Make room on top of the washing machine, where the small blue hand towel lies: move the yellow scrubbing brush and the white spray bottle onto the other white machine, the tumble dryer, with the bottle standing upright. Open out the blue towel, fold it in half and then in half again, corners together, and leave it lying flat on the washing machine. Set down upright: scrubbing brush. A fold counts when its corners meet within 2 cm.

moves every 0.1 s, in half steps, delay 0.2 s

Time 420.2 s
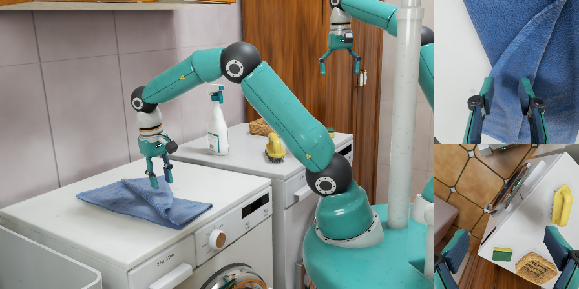C515 R598545611500600500400500496096e639520562 L455603539508599509417511446034e511523501

L489500600494530510500
L489500600497530511500
L489500600497530511500
L488502598494528510500
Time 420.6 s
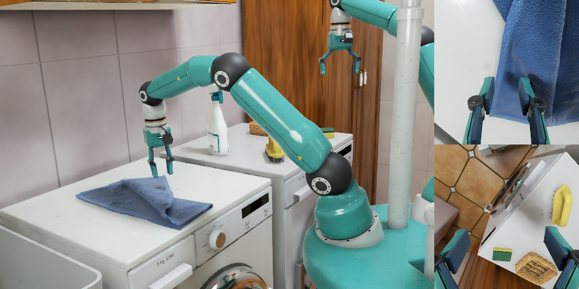C515 R598545611500600500400500496096e639520562 L453603561502600503406503466034e506530514

L489516591495526507500
L492530576497520506500
L493540545498512505500
L497540520
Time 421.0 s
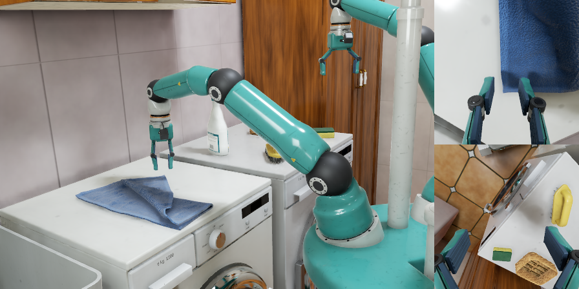C515 R598545611500600500400500496096e639520562 L451607581496600499401496484034e503542530

L499534503
L499526498
L499512498
L502502499
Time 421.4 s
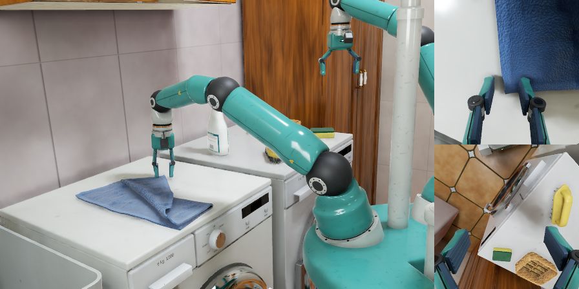C515 R598545611500600500400500496096e639520562 L450615584495600499401495486034e502545533

hold
hold
L499498498500500500492
L499498498501500502483
hold
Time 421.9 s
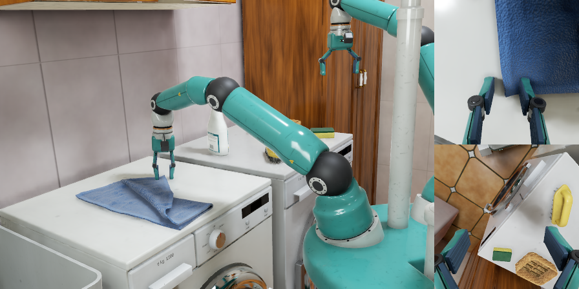C515 R598545611500600500400500496096e639520562 L450616584494600499401494486034e502545533

L502498499499500503477
hold
L502500499501500502494
L500500500501500502495
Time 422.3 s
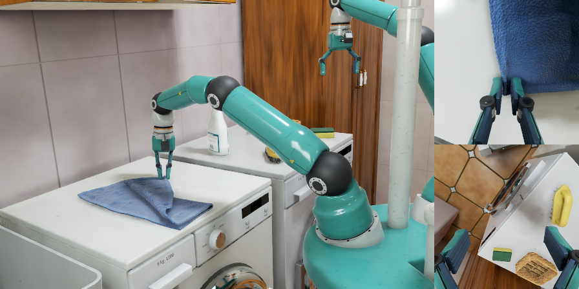C515 R598545611500600500400500496096e639520562 L450615584493600499401492486009e502544532

hold
L500500500499500503500
L499496498
L495478496505496502500
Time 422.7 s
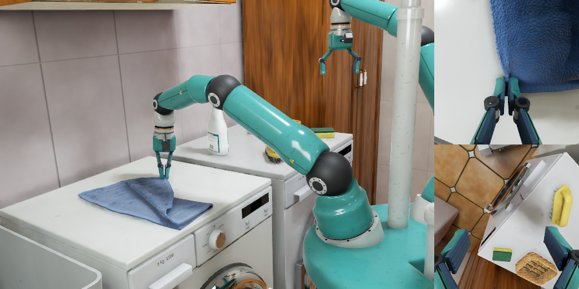C515 R598545611500600500400500496096e639520562 L450616584491600499401491486003e503543532

L488458495512490500500
L478434489518484499500
L469420481522482499500
L456422474527480499500
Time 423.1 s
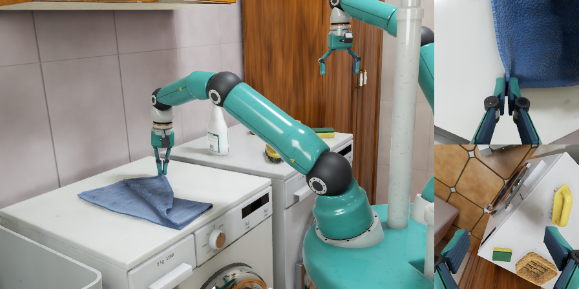C515 R598545611500600500400500496096e639520562 L448608583490599506403492479003e503540528

L445430471528478501500
L436442467526478502500
L431454463526478502500
L426466457527478503500
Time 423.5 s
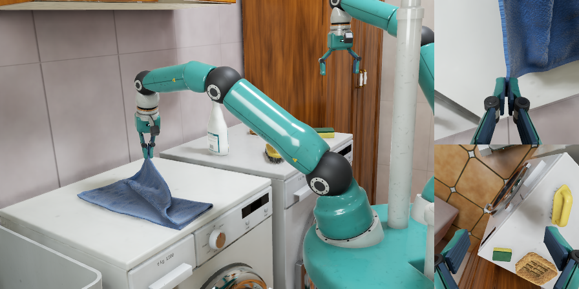C515 R598545611500600500400500496096e639520562 L436593577488596524407498462003e502537520

L424476453527478503500
L424490453527478503500
L424502453527476503500
L425514452525476504500
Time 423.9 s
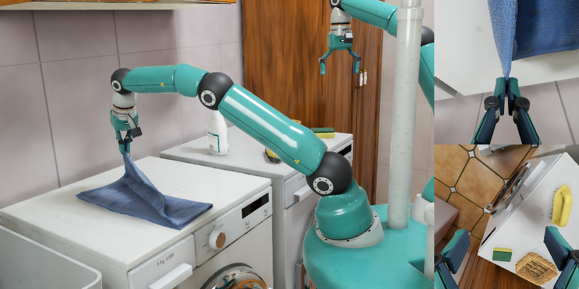C515 R598545611500600500400500496096e639520562 L420588567481589540415505448003e496541514

L428522453524476505500
L431538458523474503500
L436548463522474502500
L448556469516476500500
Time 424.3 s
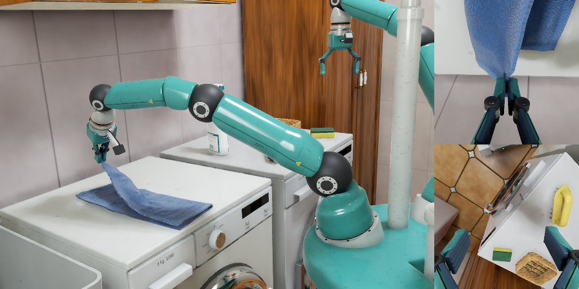C515 R598545611500600500400500496096e639520562 L404593557470580551426514435003e490548507

L463554475512478498500
L475548484510484497500
L482542489507488496500
L489536492504490495500
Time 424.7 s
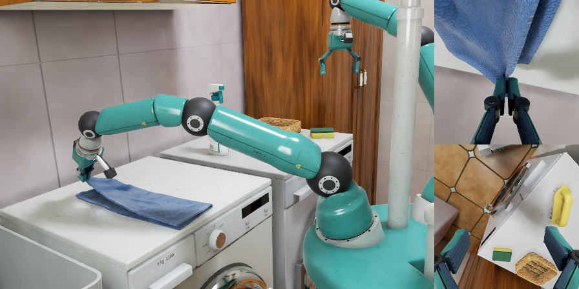C515 R598545611500600500400500496096e639520562 L395605552463575554437523426003e486555504

L492530493503490496500
L495516496501494497500
L499504498
hold
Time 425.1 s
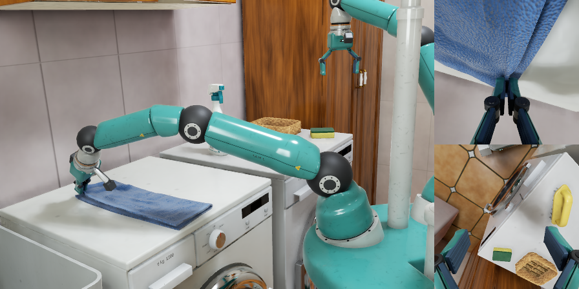C515 R598545611500600500400500496096e639520562 L393612551462575554443526422003e485558504

hold
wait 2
L499496498
L497496495500500500517
hold
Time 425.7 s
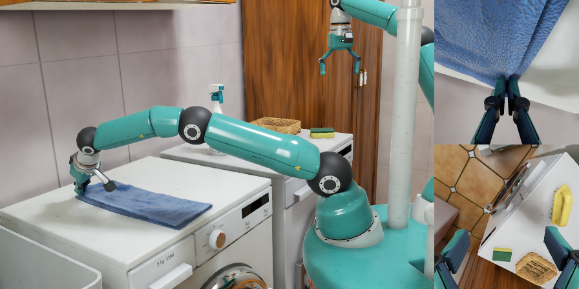C515 R598545611500600500400500496096e639520562 L393612551462575553442526422003e485558504

L498496497500500500523
L497496495
L496492489501500502500
L506478483
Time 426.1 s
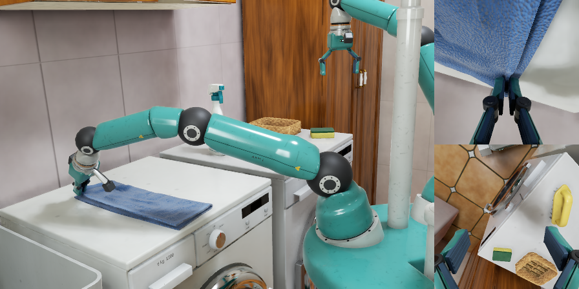C515 R598545611500600500400500496096e639520562 L392612550462575553442526422014e484559504

L521460477500498500514
L542448468500492496500
L555450460501484490500
L563468460502476487500
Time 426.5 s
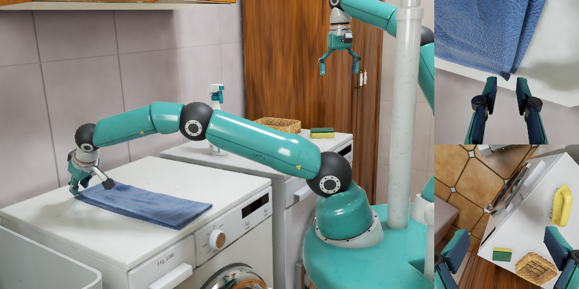C515 R598545611500600500400500496096e639520562 L395606546461575553443526422036e489548500

L564490467500470484500
L564502471499468482500
L562502472502468483500
L563500469502468483500
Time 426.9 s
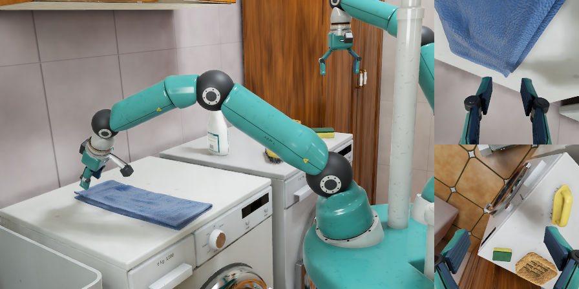C515 R598545611500600500400500496096e639520562 L409601538459579546463532413040e501532496

L562500468501468481500
L563500469499466482500
L563502469499466482500
L563500469502468483500
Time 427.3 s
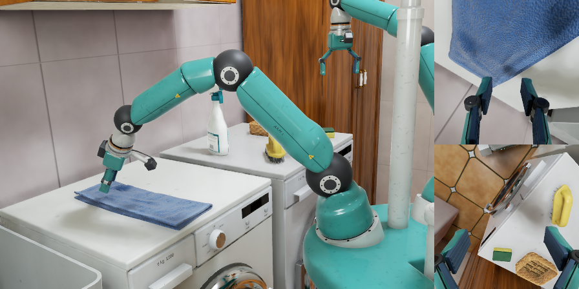C515 R598545611500600500400500496096e639520562 L422602531459583537490536407040e511523493

L563500469502468483500
L563500469501466481500
L563500469501466481500
L563500469501468481500
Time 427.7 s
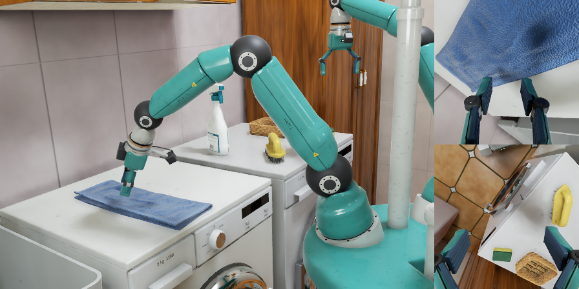C515 R598545611500600500400500496096e639520562 L436602525461588527517536408040e521516491

L563500469501468481500
L563502469501466481500
L563502469500466484500
L563500469500468484500
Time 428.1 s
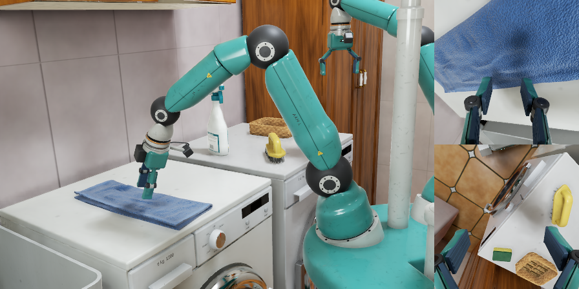C515 R598545611500600500400500496096e639520562 L450603518468593519544533417040e530512488

L564500471501468481500
L564500471501466481500
L563502469502466483500
L561508470502468483500
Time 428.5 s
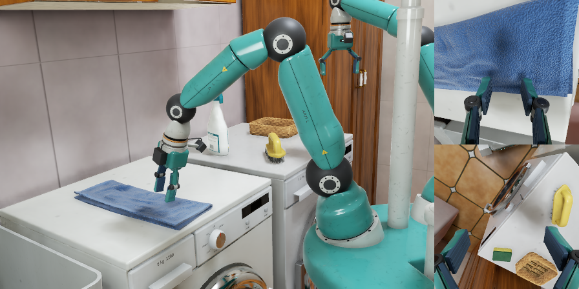C515 R598545611500600500400500496096e639520562 L464603512476596513568526431040e538510486

L558518472500472484500
L542534481500484491500
L522544490
L509540495
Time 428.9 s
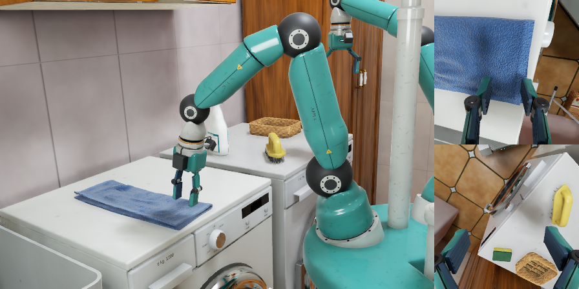C515 R598545611500600500400500496096e639520562 L477607505484598509584518448040e543508486

L501528497499500498500
L500514500
hold
hold
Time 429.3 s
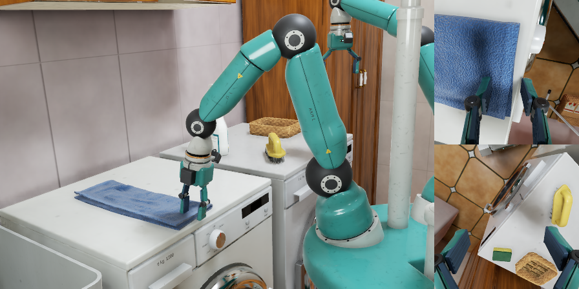C515 R598545611500600500400500496096e639520562 L479615505485599509584517449040e539509486

hold
L500498500501500502490
L500500500501500502480
L499500498501500502500
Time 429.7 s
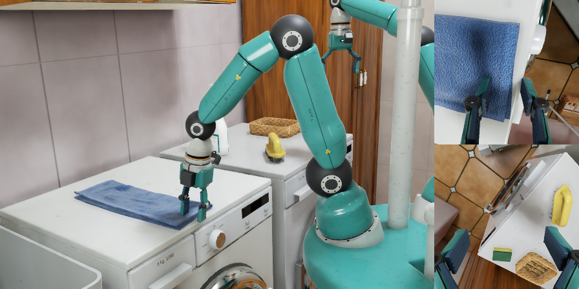C515 R598545611500600500400500496096e639520562 L479615505485598509584518449040e539509486

L501500497501500502471
L500500500502500503500
L500500500501500502490
L502500499501500502494
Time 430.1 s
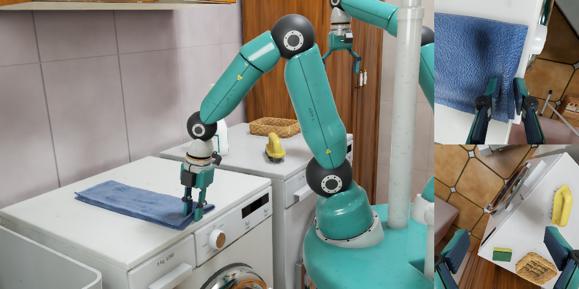C515 R598545611500600500400500496096e639520562 L479615505483598510584520449011e540509486

L502500499501500502494
L502500499503500501494
L502498499
L498484501500500500500
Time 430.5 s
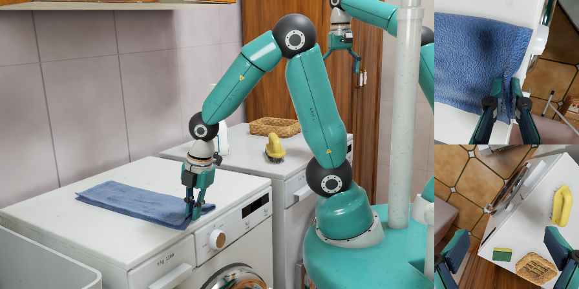C515 R598545611500600500400500496096e639520562 L479615505482598511584521449006e541509486

L495468503
L493464504
L495468503
L497480502
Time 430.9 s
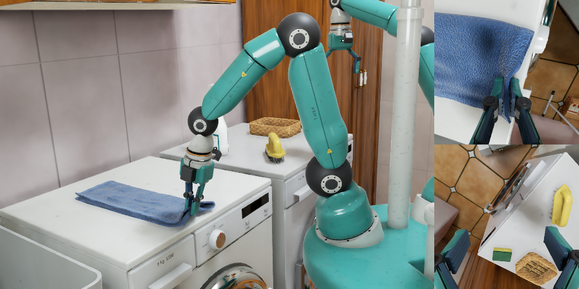C515 R598545611500600500400500496096e639520562 L478610505482598511584522449006e544508486

hold
hold
hold
L508478493
L516456489499500498500
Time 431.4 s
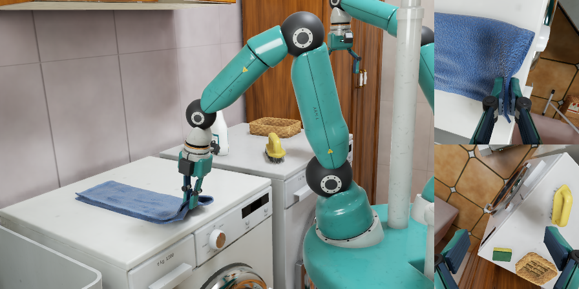C515 R598545611500600500400500496096e639520562 L477608506482598511583521449006e545508486

L527434483497500495500
L532422480496500493500
L531412478497500495500
L528408480496500493500
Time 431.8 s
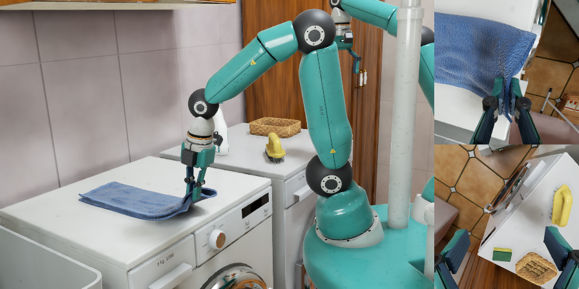C515 R598545611500600500400500496096e639520562 L482597503484598510584519449006e555507484

L510406492495500491500
L488408507495500491500
L462420521495500491500
L443434534495500491500
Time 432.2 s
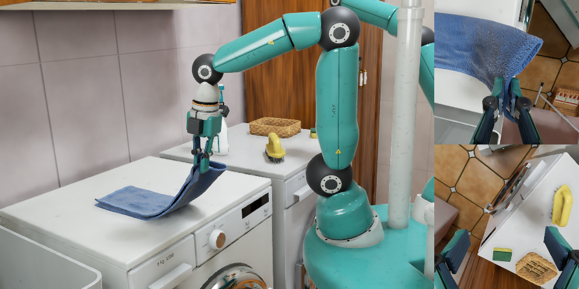C515 R598545611500600500400500496096e639520562 L485577500488599507585514449006e561507481

L428462543494500490500
L420488549494500490500
L422512548495500491500
L429524542496500493500
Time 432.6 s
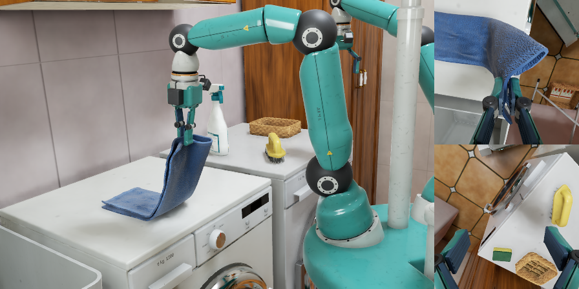C515 R598545611500600500400500496096e640520562 L473566508495600503585506448006e541509485

L447522532
L464516522499500498500
L483506510
hold
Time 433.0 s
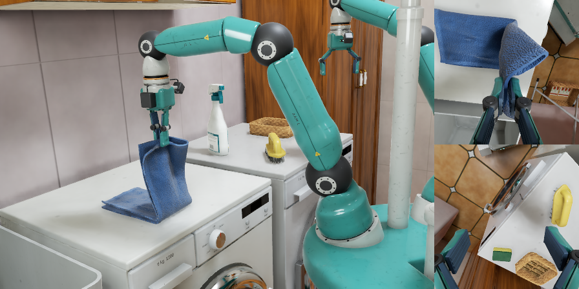C515 R598545611500600500400500496096e639520562 L459570516500600501585500448006e526514491

L500498500
hold
hold
hold
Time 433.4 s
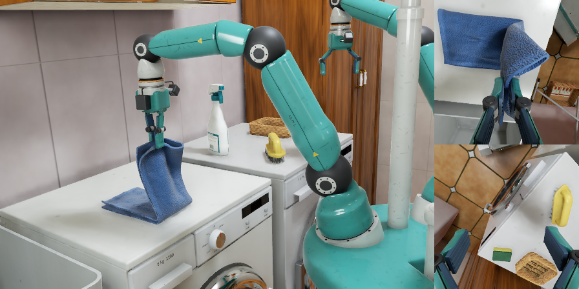C515 R598545611500600500400500496096e639520562 L458571517500600500585500448006e525514491

hold
hold
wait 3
L484504511499500498500
L467512527
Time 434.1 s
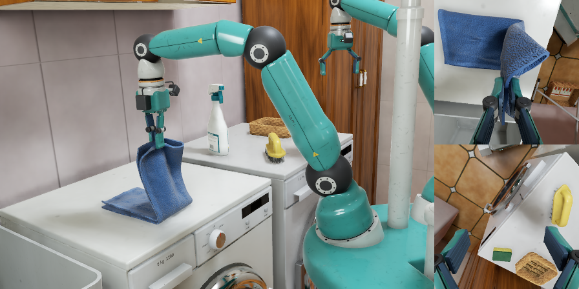C515 R598545611500600500400500496096e639520562 L458571517500600501585500448006e525514491

L450522542499502498500
L440528549499502498500
L440540552499502498500
L443550550499502498500
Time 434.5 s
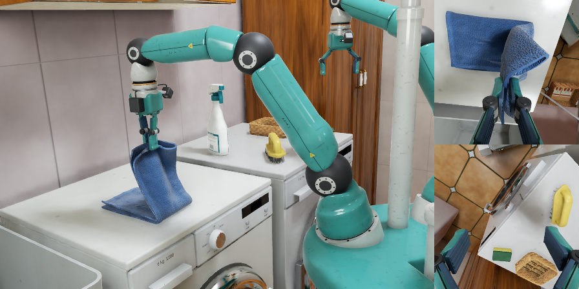C515 R598545611500600500400500496096e639520562 L450574524501600500585499447006e514521498

L447558545499502498500
L451562539
L458560532500502500500
L468554525
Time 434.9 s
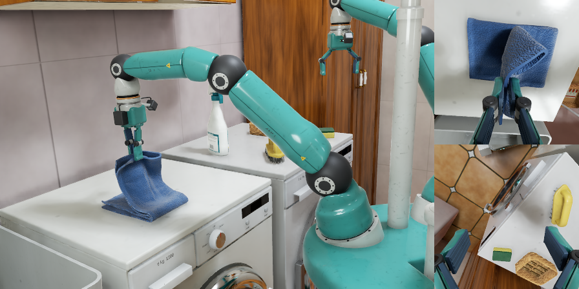C515 R598545611500600500400500496096e640520562 L437586535503600499584497446006e500534508

L477548520497500499500
L481546515
L484546513
L487546510500502500500
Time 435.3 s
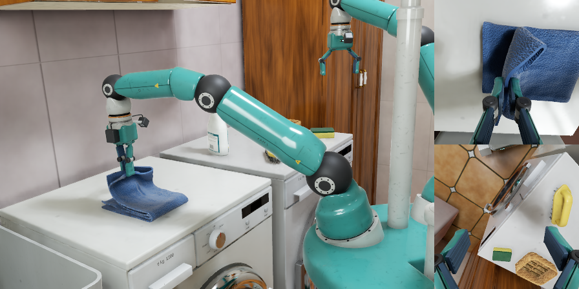C515 R598545611500600500400500496096e639520562 L431599540504600497584495446006e494544513

L489540509
L490532508
L495518503
hold
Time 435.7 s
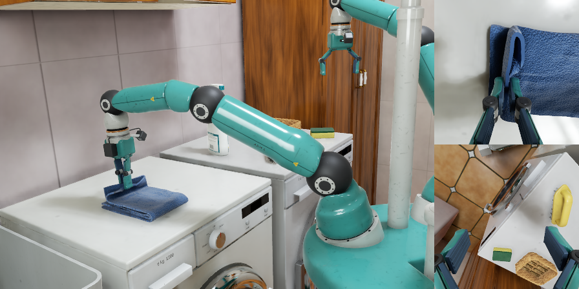C515 R598545611500600500400500496096e639520562 L428609543504600497583495445006e491549515

hold
L500496500
L500498500499500498500
hold
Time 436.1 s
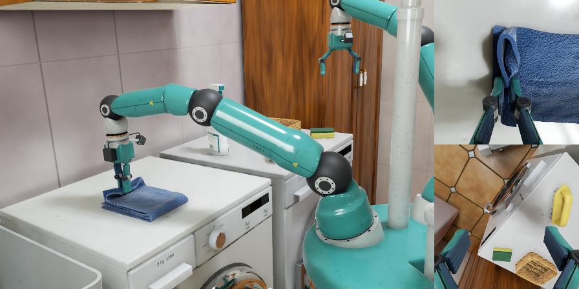C515 R598545611500600500400500496096e639520562 L427610543504600497583495445006e491550515

hold
hold
L499494498500500500514
L497492499500500500527
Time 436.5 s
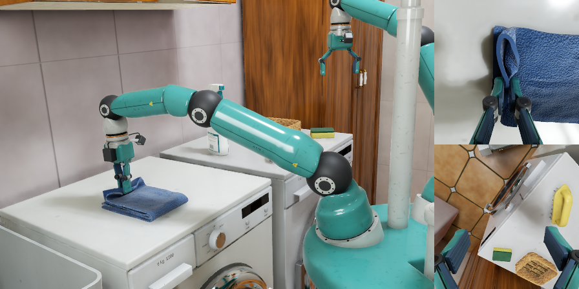C515 R598545611500600500400500496096e639520562 L427610543504600497583495445006e491550516

L495492503502500503500
L490492508505500504535
L486492508506500506500
L484496509505500509500
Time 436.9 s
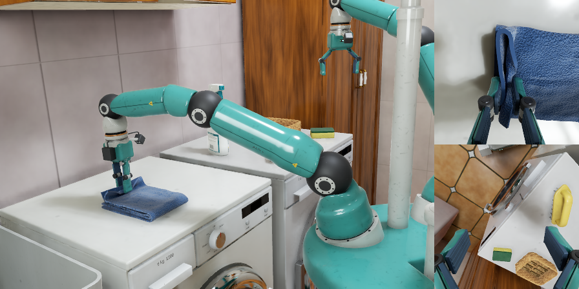C515 R598545611500600500400500496096e639520562 L427609544503600498584497445026e491551516

L490496506
hold
hold
hold
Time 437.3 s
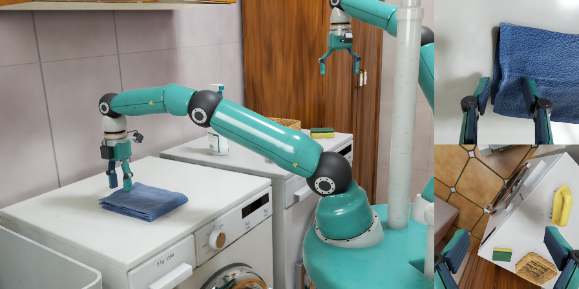C515 R598545611500600500400500496096e639520562 L424609545499600501584502445046e491551516

hold
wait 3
L498494501494504501497
L498492501487508505497
L497492504481510506497
